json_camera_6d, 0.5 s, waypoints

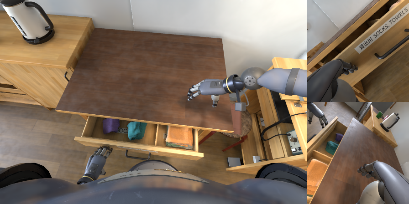R 214 -3 656, 0 47 88, -94 -30 16, 95, tips 15 -8 124, 21 102 125, 4 102 126, -12 102 122, -28 102 104. L -232 297 752, 6 21 98, -20 96 -20, 96, tips 15 12 123, 21 -104 125, 4 -105 126, -13 -108 121, -28 -104 102. Base. Head 0 62. Camera 1497, 0 -47 -88
{"right": {"position": [0.214, -0.003, 0.656], "rotation": [-0.342, 0.829, -0.442, -0.940, -0.304, 0.157], "gripper": 0.095, "thumb": [0.015, -0.008, 0.124], "index": [0.021, 0.102, 0.125], "middle": [0.004, 0.102, 0.126], "ring": [-0.012, 0.102, 0.122], "little": [-0.028, 0.102, 0.104]}, "left": {"position": [-0.232, 0.297, 0.752], "rotation": [0.979, 0.180, -0.096, -0.196, 0.960, -0.199], "gripper": 0.096, "thumb": [0.015, 0.012, 0.123], "index": [0.021, -0.104, 0.125], "middle": [0.004, -0.105, 0.126], "ring": [-0.013, -0.108, 0.121], "little": [-0.028, -0.104, 0.102]}, "base": [0.000, 0.000, 0.000], "head": [0.000, 1.082]}

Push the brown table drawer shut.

{"right": {"position": [0.214, -0.004, 0.658], "rotation": [-0.342, 0.828, -0.443, -0.940, -0.304, 0.158], "gripper": 0.095, "thumb": [0.015, -0.008, 0.124], "index": [0.021, 0.102, 0.125], "middle": [0.004, 0.102, 0.125], "ring": [-0.012, 0.102, 0.122], "little": [-0.028, 0.102, 0.104]}, "left": {"position": [-0.227, 0.259, 0.771], "rotation": [0.979, 0.181, -0.095, -0.196, 0.960, -0.199], "gripper": 0.096, "thumb": [0.015, 0.012, 0.123], "index": [0.021, -0.106, 0.125], "middle": [0.003, -0.118, 0.122], "ring": [-0.013, -0.109, 0.121], "little": [-0.028, -0.105, 0.102]}, "base": [0.000, 0.000, 0.000], "head": [0.000, 1.082]}
